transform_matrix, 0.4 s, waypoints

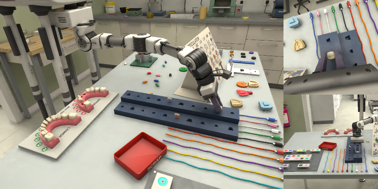R 1009 -224 70, 50 0 -87, -1 -100 -1, 25. Base. Camera 973 -930 531, -34 79 -52, 93 37 -5
matrix: 0.867 -0.014 0.497 1.009 -0.019 -1.000 0.005 -0.224 0.497 -0.014 -0.868 0.070; gripper: 0.025
base: 0.000 0.000 0.000

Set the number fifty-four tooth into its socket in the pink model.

matrix: 0.867 -0.031 0.497 0.997 -0.034 -0.999 -0.004 -0.227 0.497 -0.013 -0.868 0.117; gripper: 0.000
